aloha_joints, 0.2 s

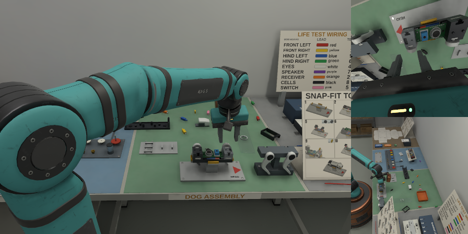R joints 24 -10 114 3 62 -42, 556 -211 124, 23 -5 -97, -28 95 -12, 41. Camera -208 -238 616, 84 24 -48, 27 -96 0
[0.422, -0.172, 1.991, 0.053, 1.089, -0.736, 0.37]

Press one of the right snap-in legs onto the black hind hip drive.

[0.504, -0.123, 1.906, 0.043, 1.206, -0.811, 0.37]
